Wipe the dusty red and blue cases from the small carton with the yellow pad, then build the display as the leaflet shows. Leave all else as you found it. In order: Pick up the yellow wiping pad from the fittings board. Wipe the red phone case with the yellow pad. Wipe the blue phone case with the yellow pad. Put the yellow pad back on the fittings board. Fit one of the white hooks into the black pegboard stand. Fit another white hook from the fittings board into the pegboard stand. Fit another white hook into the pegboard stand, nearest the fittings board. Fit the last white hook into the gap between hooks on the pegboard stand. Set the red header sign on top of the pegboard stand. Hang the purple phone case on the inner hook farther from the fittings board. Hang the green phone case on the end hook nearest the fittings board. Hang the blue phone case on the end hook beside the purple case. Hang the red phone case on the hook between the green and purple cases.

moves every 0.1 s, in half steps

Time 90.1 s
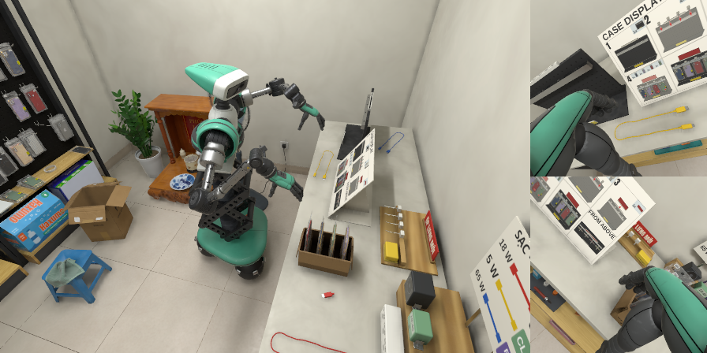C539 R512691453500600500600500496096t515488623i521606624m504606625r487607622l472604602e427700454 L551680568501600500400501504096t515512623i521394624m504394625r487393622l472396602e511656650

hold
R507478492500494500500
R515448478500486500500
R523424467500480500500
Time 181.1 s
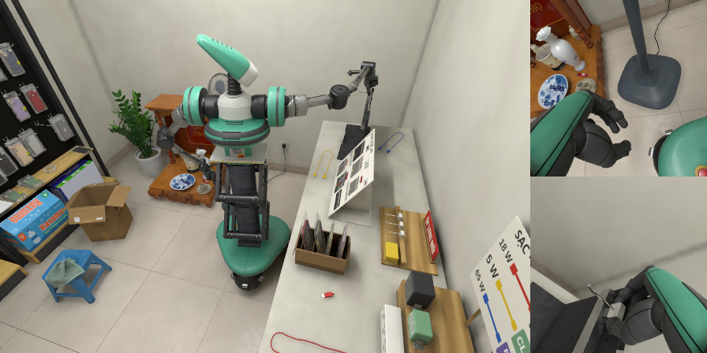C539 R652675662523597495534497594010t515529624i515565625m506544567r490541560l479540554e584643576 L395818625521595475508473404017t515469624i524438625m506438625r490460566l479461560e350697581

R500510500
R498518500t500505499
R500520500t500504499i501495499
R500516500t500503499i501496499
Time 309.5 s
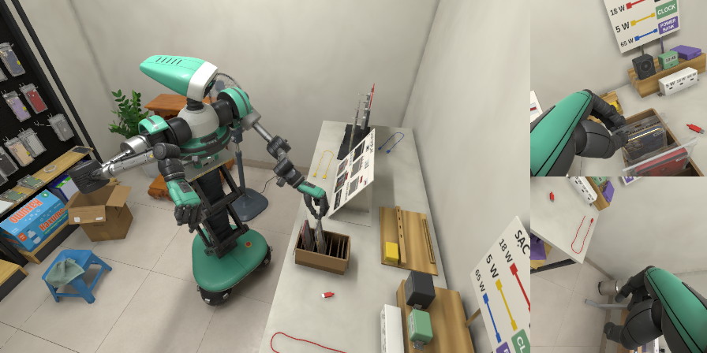C539 R436654383475589462582498443019t515523624i515571626m506543574r490540566l479539559e348638425 L541691424516589458408529526000t515458624i523446626m506445625r490460563l479461557e508686531

Lr500500497l501499498
Lr500500497l500500498
hold
L498492500i499507497r500500497l500500498
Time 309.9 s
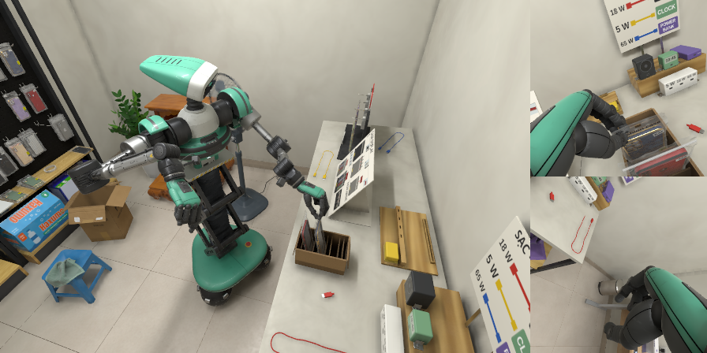C539 R436654383475589462582498443019t515523624i515571626m506543574r490540566l479539559e348638425 L541691424516589458408529526000t515458624i523446626m506446625r491460560l479460554e508686531

L494454501
L490414501e511464480
L488392504r499499498l500499499e514452474
L489388506e514446474
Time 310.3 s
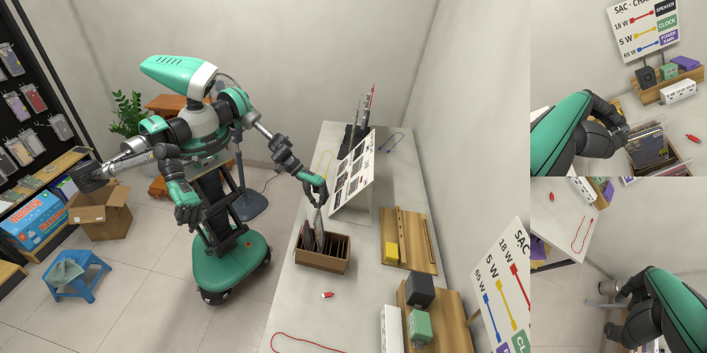C539 R436654383475589462582498443019t515523624i515571626m506543574r490540566l479539559e348638425 L539673424516589458408529526000t515458624i524446625m506446625r490459557l479459552e510680528

L489390508e522436481
L495398519m500506497r500498499l500499499e523438491
L509432553e529472522
L524464587
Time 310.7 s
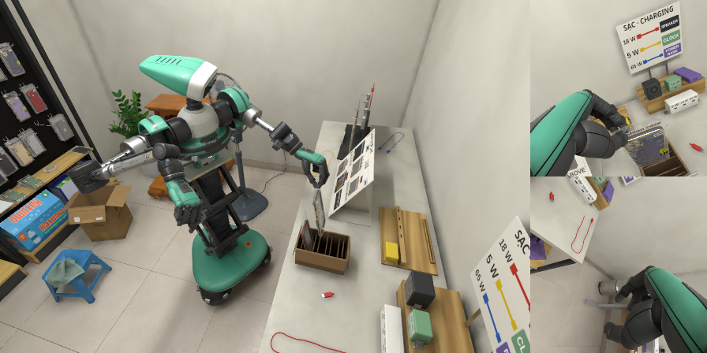C539 R435654383475589462582498443019t515523624i515571626m506543574r490540566l479539559e348638425 L539656429517589458408529526000t515458624i524446625m506446625r490458556l478458551e515670527

L533484606
L532488611500504502500
L520494610503512504500
L508496612505520503500
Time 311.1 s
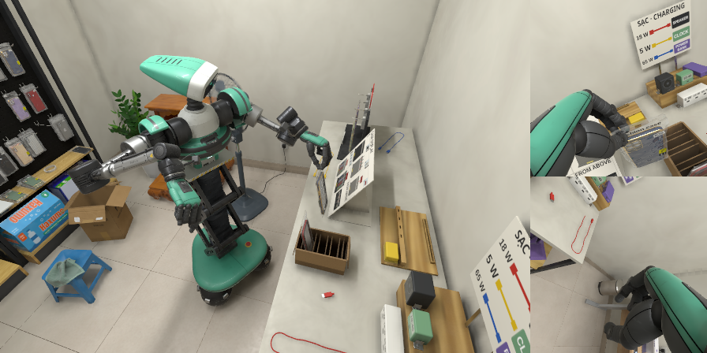C539 R436654383475589462582498443019t515523624i515571626m506543574r490540566l479539559e348638425 L544654455513590458409528532000t515458624i524446625m506446625r490457556l478458551e521675544

L495500612505530505500e517520605
L487504611505536507500
L485504611507538507500
L483504611507540507500
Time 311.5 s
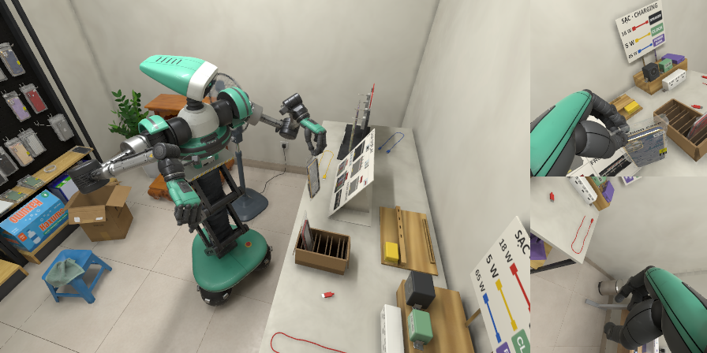C539 R436654383475589462582498443019t515523624i515571626m506543574r490540566l479539559e348638425 L542654478500592460419523554000t515458624i524446625m506446625r490457556l478458551e524679565

L483504611505540509500
L483504609505540509500
L483504609507540509500
L484504601507538507500
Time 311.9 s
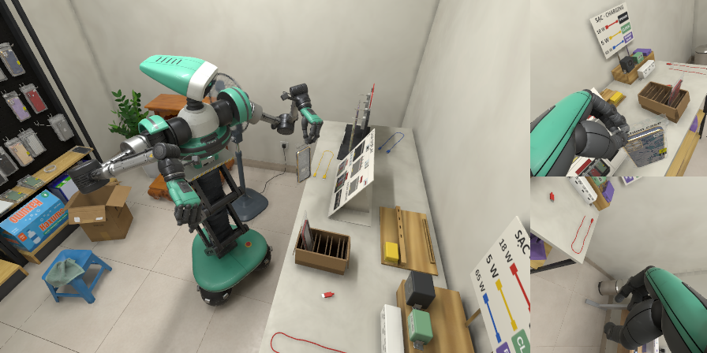C539 R436654383475589462582498443019t515523624i515571626m506543574r490540566l479539559e348638425 L538655501485593466437517575000t515458624i524446625m506446625r490457556l478458551e520683584

L491504566505524505500
L497502525
hold
hold
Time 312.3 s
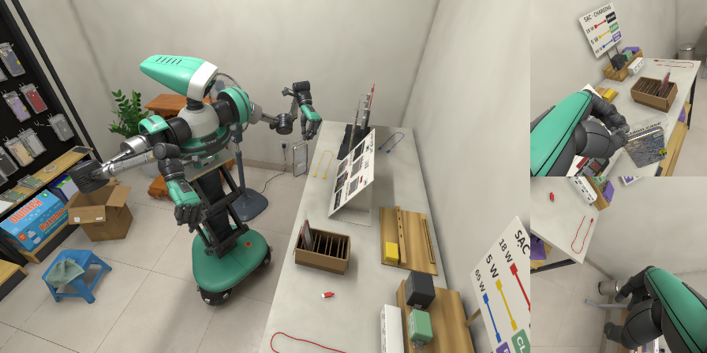C539 R436654383475589462582498443019t515523624i515571626m506543574r490540566l479539559e348638425 L537656506481593469442515580000t515458624i524446625m506446625r490457556l478458551e517684588

L500500500
hold
B503505506
B509514518
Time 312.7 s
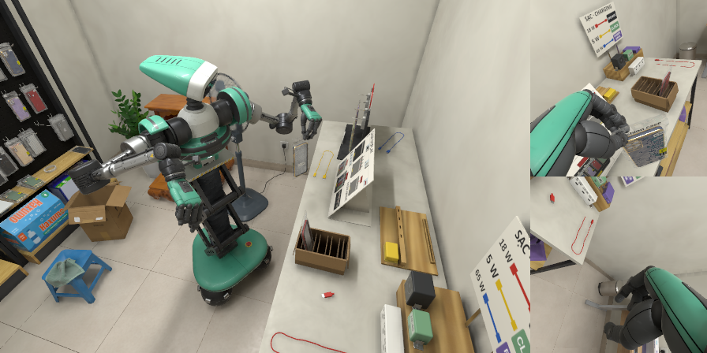C539 R438654384476589461583498444019t515523624i515571626m506543574r490540566l479539559e349638424 L537655508481593469441515579000t515458624i524446625m506446625r490457556l478458551e518684588

B516524531
Lt502488496 B522533543
B526542554
B530549562
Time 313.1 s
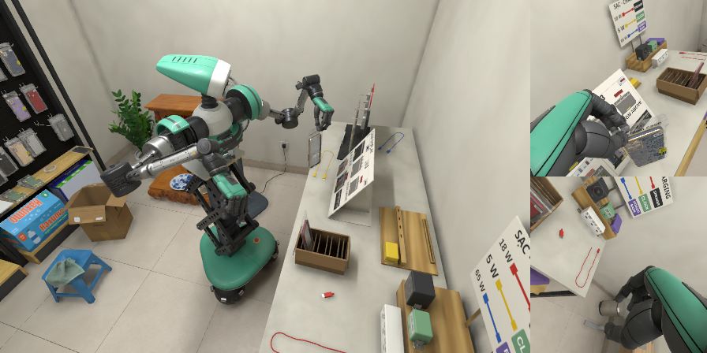C539 R476654392481589459590498456019t515523624i515571626m506543574r490540566l479539559e378638421 L558656528486593467431515571000t515458624i524446625m506446625r490457556l478458551e526684603

B533554568
B534557572
B534559575
B534558574
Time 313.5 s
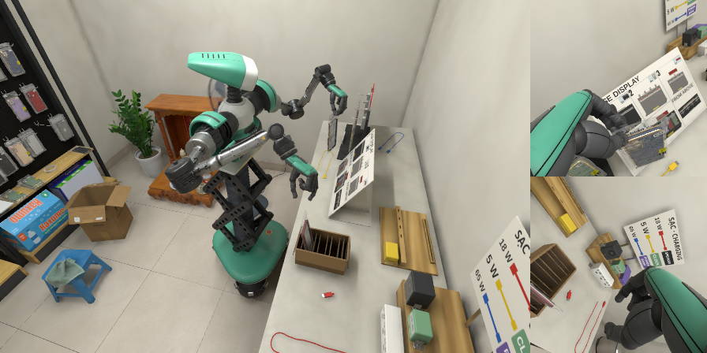C539 R525654412489589456596498473019t515523624i515571626m506543574r490540566l479539559e428638423 L580656561492593464419515557000t515458624i524446625m506446625r490457556l478458551e535684632

B533555570
B531550564
B527544556
B522536546
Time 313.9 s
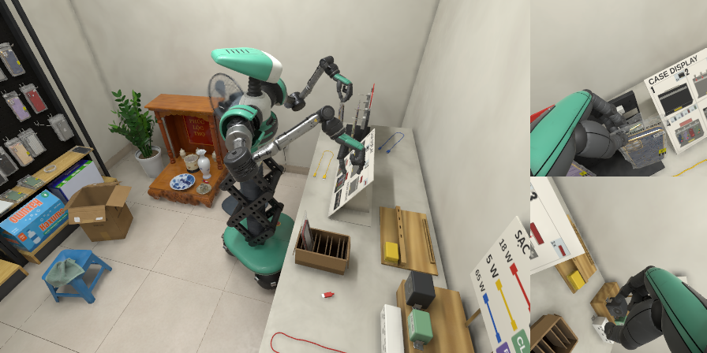C539 R574654445498589454600499493019t515523624i515571626m506543574r490540566l479539559e473638434 L598656603499593463409515539000t515458624i524446625m506446625r490457556l478458551e539684660

B517527535
B511517523
hold
hold
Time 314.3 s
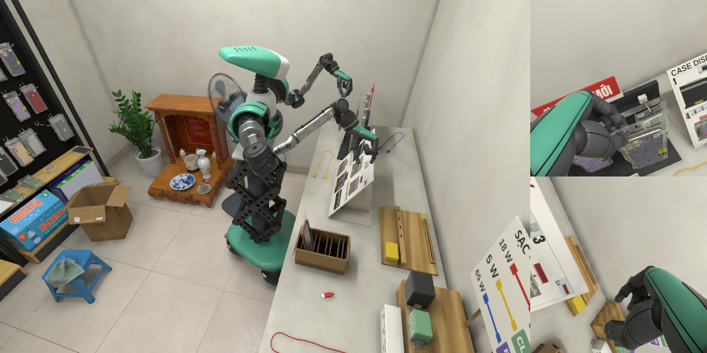C539 R586654456500589454600499499019t515523624i515571626m506543574r490540566l479539559e490638441 L601656615501593463407515533000t515458624i524446625m506446625r490457556l478458551e539684671

hold
hold
hold
hold
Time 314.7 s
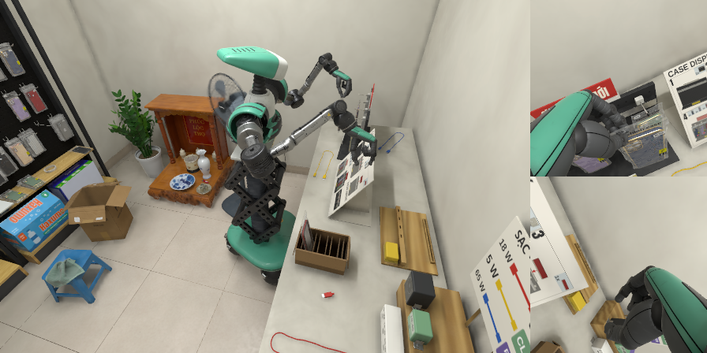C539 R585654455501589454600498498019t515523624i515571626m506543574r490540566l479539559e489638440 L600656613502593463407515534000t515458624i524446625m506446625r490457556l478458551e539684670

hold
hold
hold
hold
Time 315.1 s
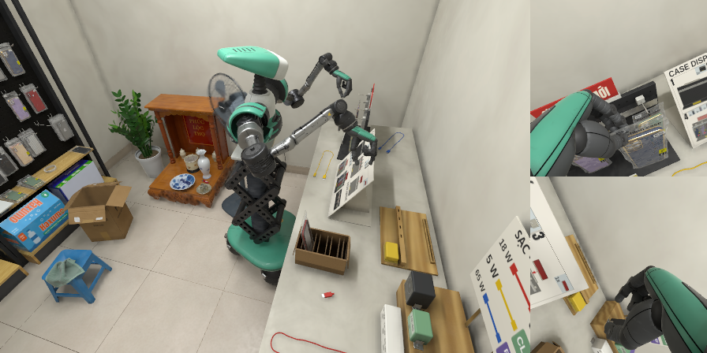C539 R585654455501589454600498498019t515523624i515571626m506543574r490540566l479539559e489638440 L600656614502593463407515534000t515458624i524446625m506446625r490457556l478458551e539684670

hold
L520510541
L537522578
L546526598
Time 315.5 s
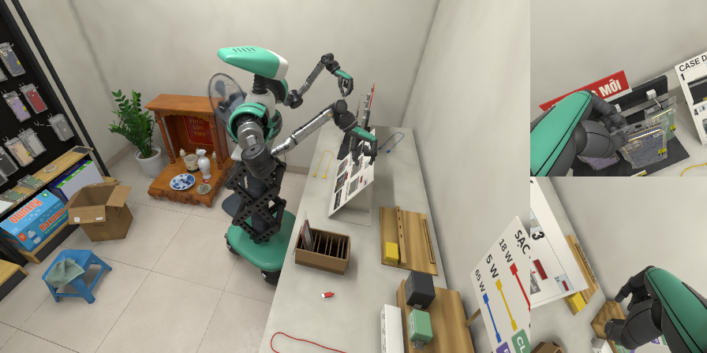C539 R585654455501589454600498498019t515523624i515571626m506543574r490540566l479539559e489638440 L605659624501593463407515534000t515458624i524446625m506446625r490457556l478458551e537685671

L545526595
L545526595500498500500
L546526593
L546526593
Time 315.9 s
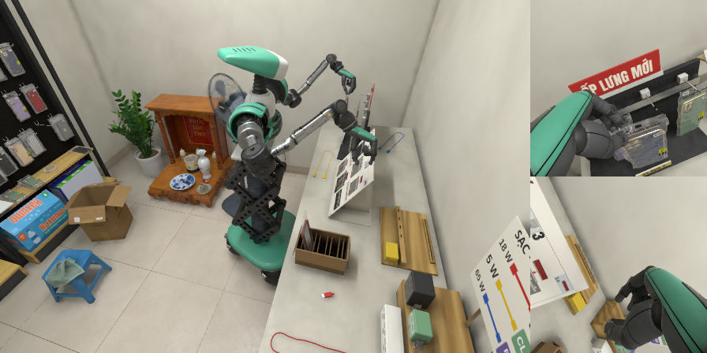C539 R585654455501589454600498498019t515523624i515571626m506543574r490540566l479539559e489638440 L615664644502593462407515533000t515458624i524446625m506446625r490457556l478458551e534685673

L545524595
L545524595
L546524593
L546524593
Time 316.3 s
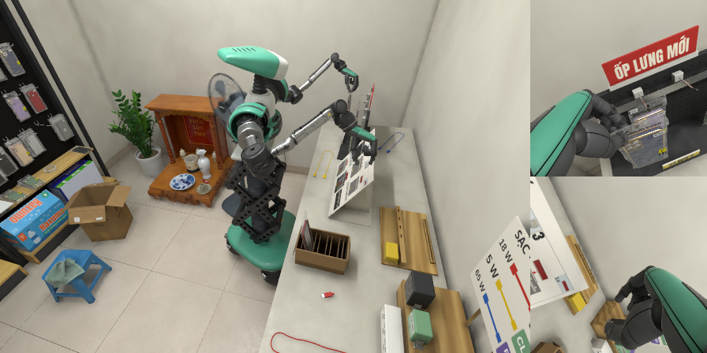C539 R585654455501589454600498498019t515523624i515571626m506543574r490540566l479539559e489638440 L625669664502593462407515533000t515458624i524446625m506446625r490457556l478458551e536679675

L547526590501498498500
L553528566
L555530538
L543522512
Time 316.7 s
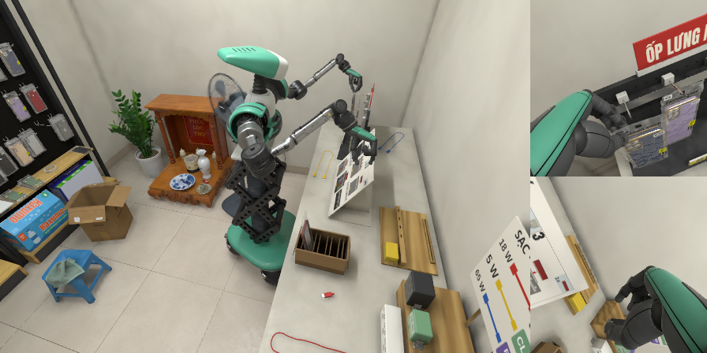C539 R585654455501589454600498498019t515523624i515571626m506543574r490540566l479539559e489638440 L634675675502593462407515532000t515458624i524446625m506446625r490457556l478458551e543672675

L525512499
L509502495
hold
hold
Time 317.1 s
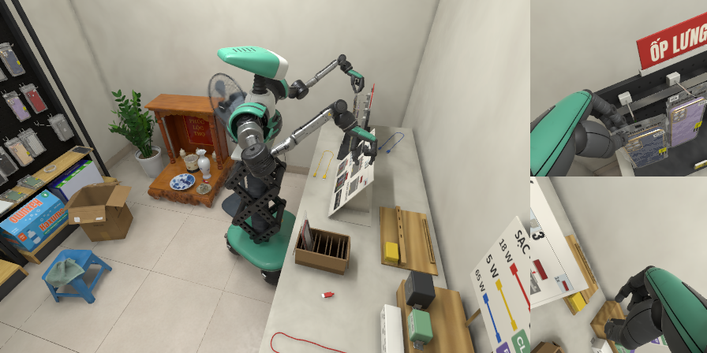C539 R585654455501589454600498498019t515523624i515571626m506543574r490540566l479539559e489638440 L637676675503593463407515532000t515458624i524446625m506446625r490457556l478458551e545671673

hold
L511502496500502500500
L519502494499504502500
L521502493
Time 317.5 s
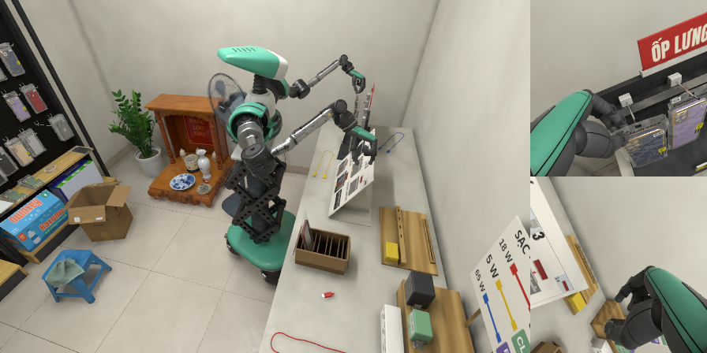C539 R585654455501589454600498498019t515523624i515571626m506543574r490540566l479539559e489638440 L640677675501593462407515533000t515458624i524446625m506446625r490457556l478458551e547669672

L521504493500502500500
L519508494
L519510494
L519508494
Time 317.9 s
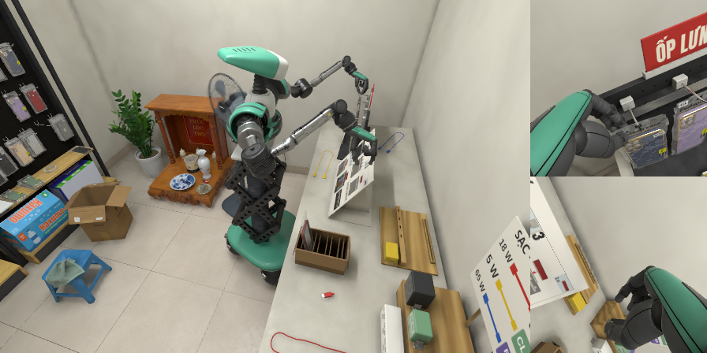C539 R585654455501589454600498498019t515523624i515571626m506543574r490540566l479539559e489638440 L644679673501593463407515534000t515458624i524446625m506446625r490457556l478458551e551667670

L517508493
L512504495i498508498m500507497
hold
hold
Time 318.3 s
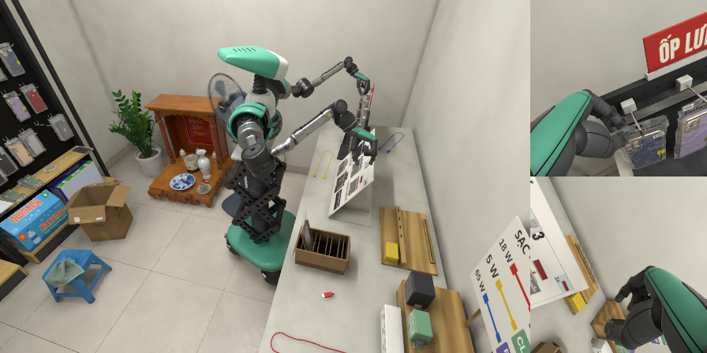C539 R585654455501589454600498498019t515523624i515571626m506543574r490540566l479539559e489638440 L646679672501593463407515534000t515459625i524447626m507446625r490457556l478458551e553666668

hold
Lt502490497i499505498m499505498
Lt501497499i500502499m500502499
Lt500501500i500499500m500499500
Li500499500m500498500
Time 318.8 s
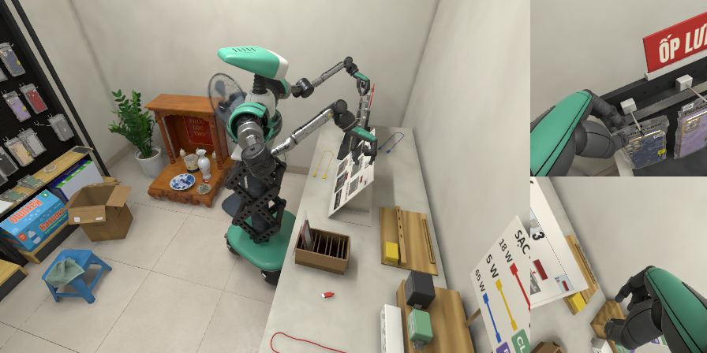C539 R585654455501589454600498498019t515523624i515571626m506543574r490540566l479539559e489638440 L646679672501593463407515534000t515460625i524447626m507446625r490457556l478458551e552666668

Lt500501500i500498500m500498500
Lt500502500i500497500m500498500
Lt500506500i499494500m500495500r500501501l500501501
Lt500507500i500493500m500494500r500503503
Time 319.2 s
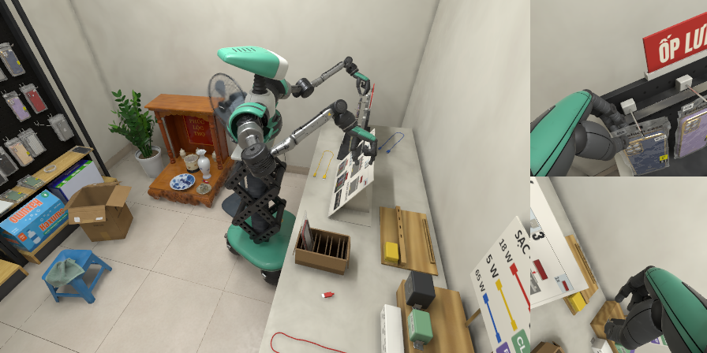C539 R585654455501589454600498498019t515523624i515571626m506543574r490540566l479539559e489638440 L646679672501593463407515534003t515462625i524444626m507443625r490457556l478458551e552666668

Li500495500m500496500r500502506l501502505
Ll500501503
Lr500500503l501502504
Lr500500502l501502503
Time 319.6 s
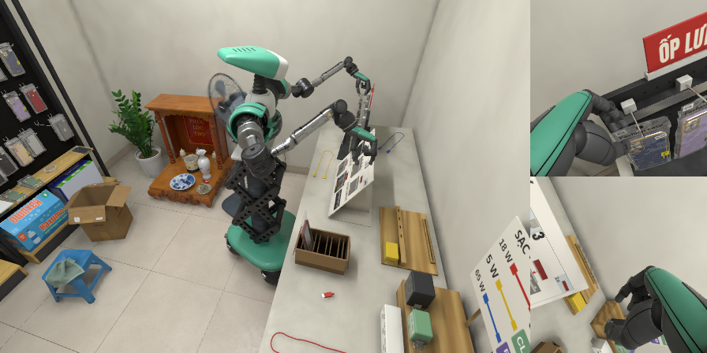C539 R585654455501589454600498498019t515523624i515571626m506543574r490540566l479539559e489638440 L646679672501593463407515534015t515468625i524438626m507438625r490460562l478461555e552666668

L497494501r500500502l501501503
L495468502r500500502
L487442505r500500502
L469438509r500500502l500499501
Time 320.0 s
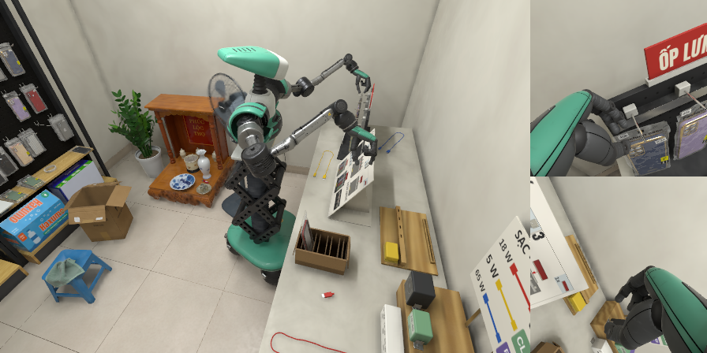C539 R585654455501589454600498498019t515523624i515571626m506543574r490540566l479539559e489638440 L645673673501593463407515534015t515468625i524438626m507438625r490460564l479462558e553664669

L449446509500498500500
L438452485500492500500l500500501
L433450454501484498500l500500501
L431448431500480496500
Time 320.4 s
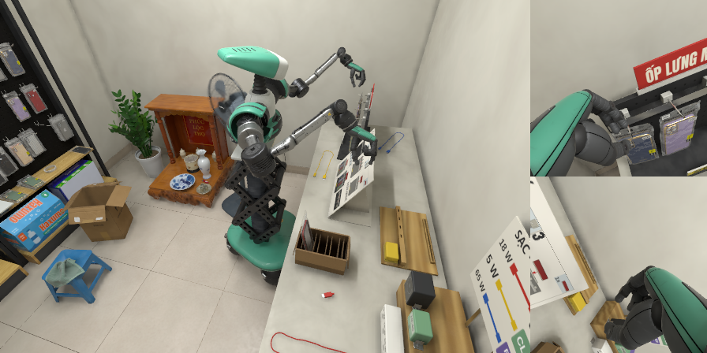C539 R585654455501589454600498498019t515523624i515571626m506543574r490540566l479539559e489638440 L633663670504593464405516528015t515468625i524438626m507438625r490460566l479461559e544670675

L434446421500480496500
L436448422499480497500
L439452428499482497500e487526496
L462470455498488499500e496516494
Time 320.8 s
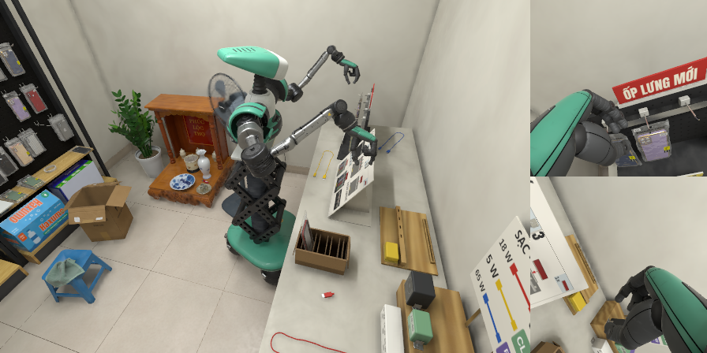C539 R585654455501589454600498498019t515523624i515571626m506543574r490540566l479539559e489638440 L621653656512593465403519516015t515468625i524438626m507438625r490460566l479461560e537677676

Le501504498
hold
hold
hold
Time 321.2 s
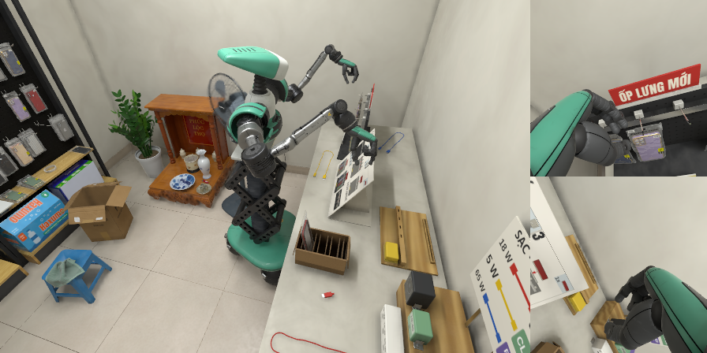C539 R585654455501589454600498498019t515523624i515571626m506543574r490540566l479539559e489638440 L618651652513593465403519512015t515468625i524438626m507438625r490460566l479461560e537678676

L498498499
hold
L498496499
hold
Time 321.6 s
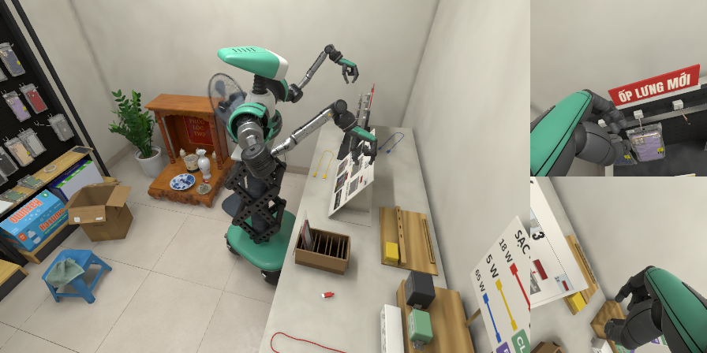C539 R585654455501589454600498498019t515523624i515571626m506543574r490540566l479539559e489638440 L618651652513593465403519513015t515468625i524438626m507438625r490460566l479461560e537677676

hold
hold
hold
hold
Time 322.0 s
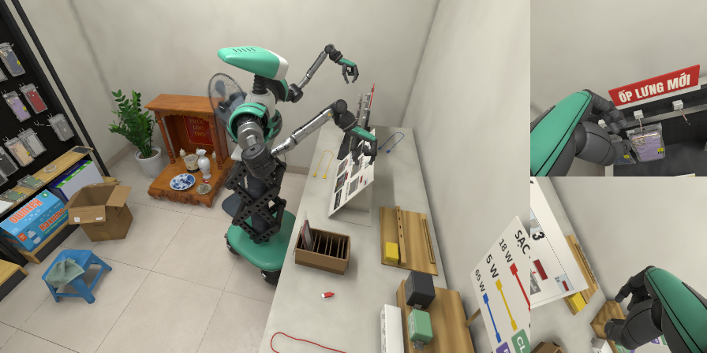C539 R585654455501589454600498498019t515523624i515571626m506543574r490540566l479539559e489638440 L618650652513593465403519513015t515468625i524438626m507438625r490460566l479461560e537677676

hold
B499499498
B495497491
B489493479
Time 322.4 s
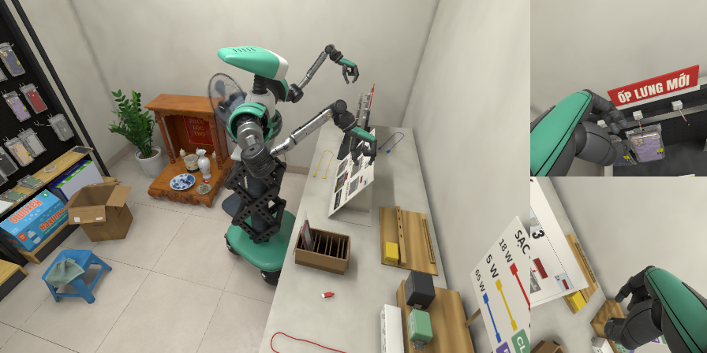C539 R584654455501589454600498498019t515523624i515571626m506543574r490540566l479539559e487638440 L618651651513593464403519513015t515468625i524438626m507438625r490460566l479461560e537677675

B481488466
B475483454
B469480444
B464478435
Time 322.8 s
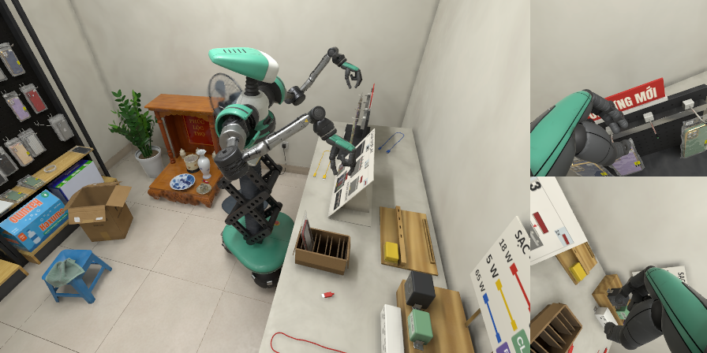C539 R563654441495589454599499487019t515523624i515571626m506543574r490540566l479539559e461638436 L617651633509593463405518523015t515468625i524438626m507438625r490460566l479461560e539677664

B460476428
B457474423
B456473421
B456474421
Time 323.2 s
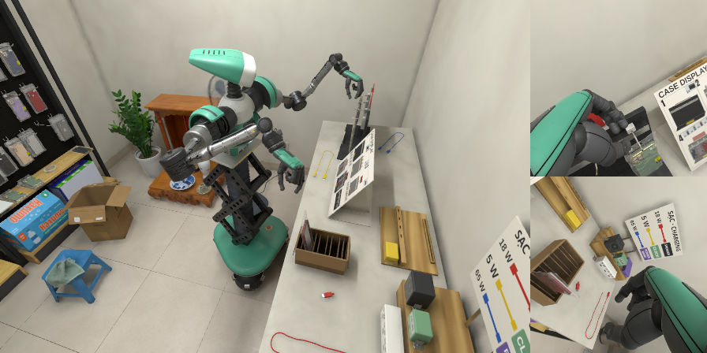C539 R514654421486589456594498466019t515523624i515571626m506543574r490540566l479539559e413638439 L609651597501593462412518543015t515468625i524438626m507438625r490460566l479461560e539677643

B458475423
B460476427
B463477434
B468480442
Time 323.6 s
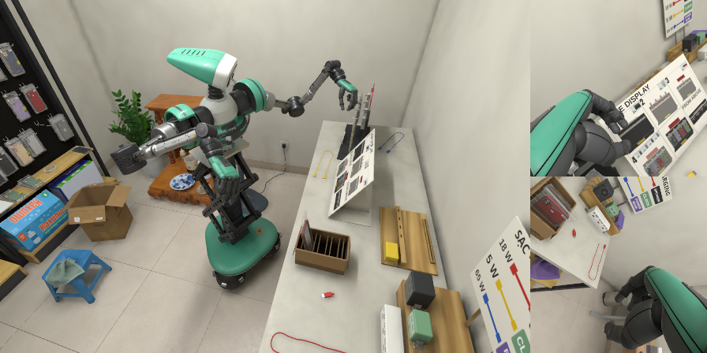C539 R456654412476589461583498445019t515523624i515571626m506543574r490540566l479539559e368638451 L590650560492593463425519563015t515468625i524438626m507438625r490460566l479461560e535677624

B474483452
B480487463
B487491476
B494496488
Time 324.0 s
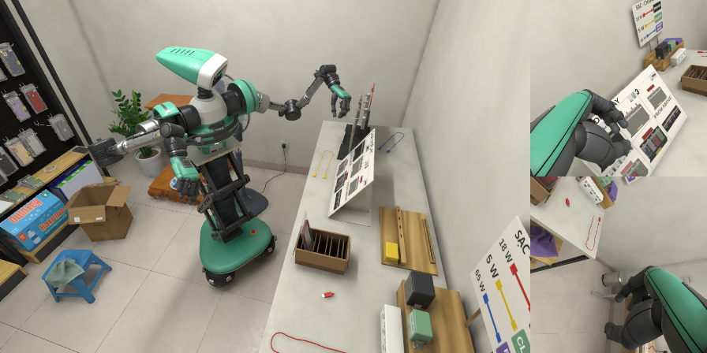C539 R429654412472589464577498436019t515523624i515571626m506543574r490540566l479539559e345638461 L578650545488593464432519571015t515468625i524438626m507438625r490460566l479461560e531677614

hold
hold
hold
hold
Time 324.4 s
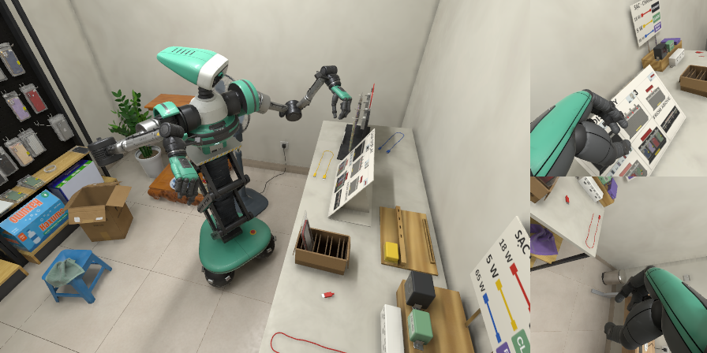C539 R428654412471589464576498435019t515523624i515571626m506543574r490540566l479539559e344638462 L579651543487593464433518572015t515468625i524438626m507438625r490460566l479461560e531677614

hold
L478508460500494498500t500503499i500497499m500496500
L464520418500490498500t500504499
L456526395498488499500t500503500i500497500
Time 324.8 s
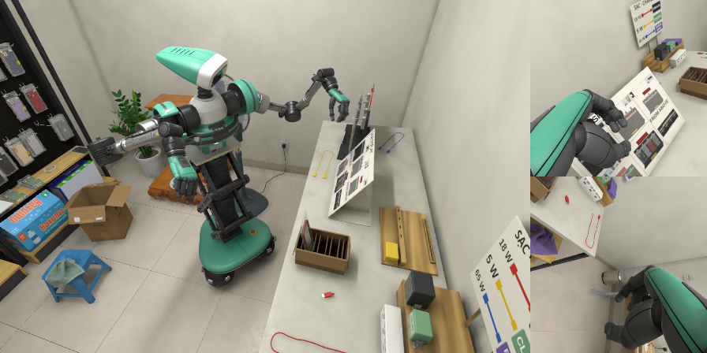C539 R427653413471589464576498435019t515523624i515571626m506543574r490540566l479539559e344638462 L574652535489593464430519569020t515470624i524436625m507435625r490460566l479461560e531679612

L456524395497486497500
L453524398497486497500
L454524402497486497500
L455522400498486499500
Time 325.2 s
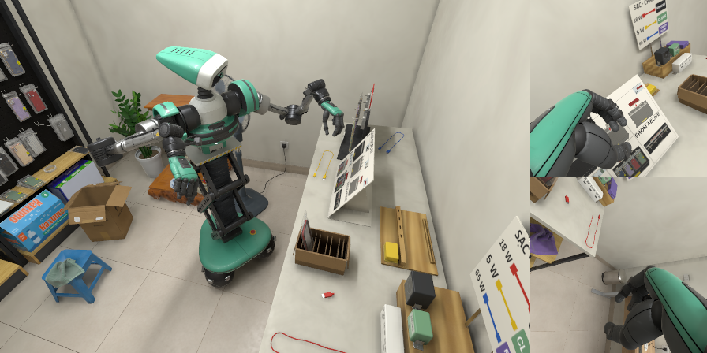C539 R427654412471589464576498435019t515523624i515571626m506543574r490540566l479539559e344638462 L565658514495592462424521562022t515472625i524434626m507434625r490460566l479461560e532680604

L455524400498486499500
L455524398497488497500
L455524398497488497500
L455524400497486497500
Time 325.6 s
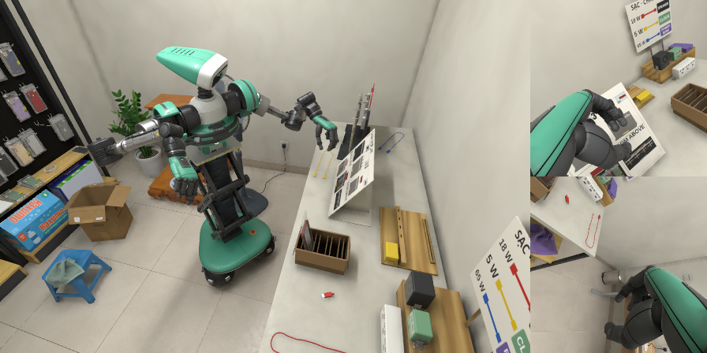C539 R427654412471589464576498435019t515523624i515571626m506543574r490540566l479539559e344638462 L556663492500592460419523554022t515472625i524434626m507434625r490460566l479461560e532682589

L453524400497486497500
L453524400497486497500
L453524400498488499500
L455524400498488499500
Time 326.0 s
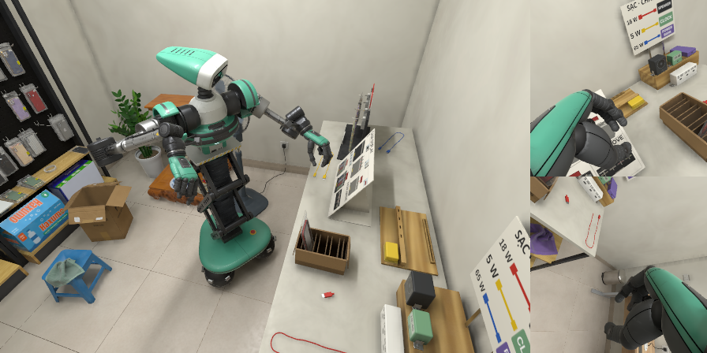C539 R427654412471589464576498435019t515523624i515571626m506543574r490540566l479539559e344638462 L547667474505591460415525546022t515472625i524434626m507434625r490460566l479461560e527683570

L455524400497486497500
L455524400497486497500
L453524400497488497500
L453524400497488497500
